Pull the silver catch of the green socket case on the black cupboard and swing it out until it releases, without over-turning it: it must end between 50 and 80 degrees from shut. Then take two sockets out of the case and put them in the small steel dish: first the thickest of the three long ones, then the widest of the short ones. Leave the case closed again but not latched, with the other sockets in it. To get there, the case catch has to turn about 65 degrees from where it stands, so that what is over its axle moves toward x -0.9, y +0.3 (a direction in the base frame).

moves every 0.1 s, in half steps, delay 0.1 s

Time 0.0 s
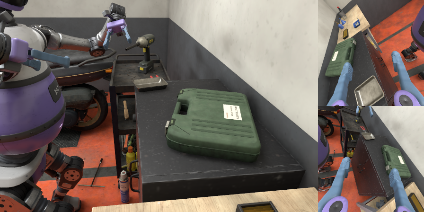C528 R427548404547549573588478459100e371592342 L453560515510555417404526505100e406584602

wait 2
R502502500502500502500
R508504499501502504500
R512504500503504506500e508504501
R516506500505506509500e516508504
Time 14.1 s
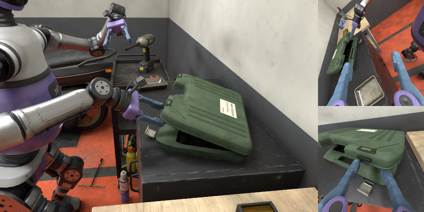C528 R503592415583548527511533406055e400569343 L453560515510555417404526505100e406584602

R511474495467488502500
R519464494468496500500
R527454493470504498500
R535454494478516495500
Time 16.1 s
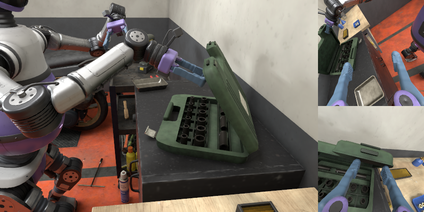C528 R534556408591535479477500403055e429562365 L453560515510555417404526505100e406584602

R539490463498498488500
R527510443499500492500
R526522437499500492500
R527526445499500492500
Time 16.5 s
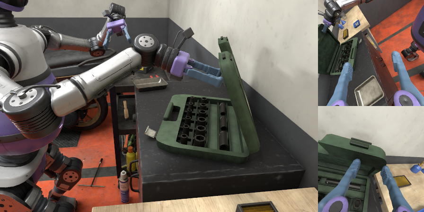C528 R542555399594527479478500402055e429563365 L453560515510555417404526505100e406584602

R534530456499500494500
R542530469499500494500
R551530478499500496500
R556526485499500496500
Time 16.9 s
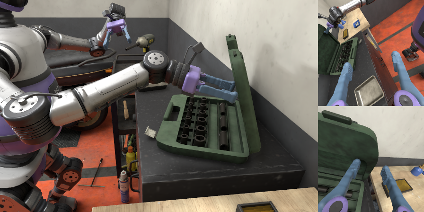C528 R549560390595522478478500402055e428566365 L453560515510555417404526505100e406584602

R548522490499500496500
R535522492e513500522
R519514496
R504504501
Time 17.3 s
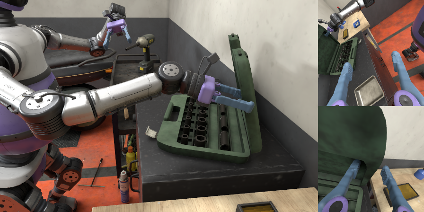C528 R560566387596520479478500402055e433568371 L453560515510555417404526505100e406584602

hold
R500500500500500500461
hold
hold
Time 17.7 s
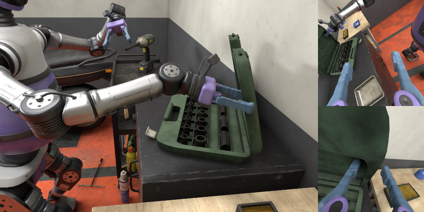C528 R560566388596520479478500402054e433567371 L453560515510555417404526505100e406584602

hold
hold
hold
R502498496
R515494494502500502500
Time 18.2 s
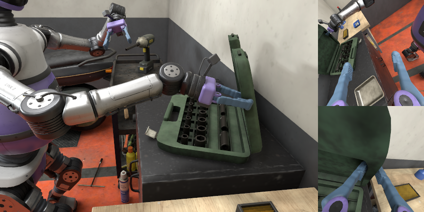C528 R560566388596520479478500402018e433568371 L453560515510555417404526505100e406584602

R529492492501502504500
R538492489501502504497
R540492489501500504500
R536494488501500504500
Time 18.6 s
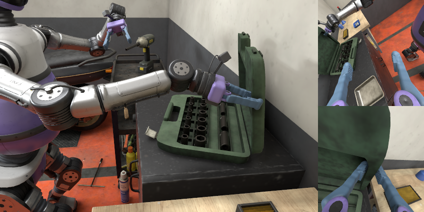C528 R565565387595523478478500402018e437565377 L453560515510555417404526505100e406584602

R527496491
R521496493500500500500
R517496492500500502500
R513496494
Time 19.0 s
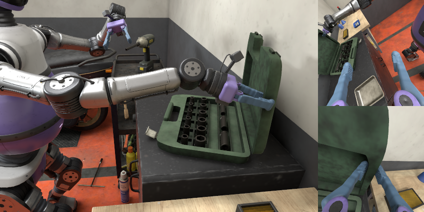C528 R572565385594526479478500402018e441562386 L453560515510555417404526505100e406584602

R509496495
hold
hold
hold
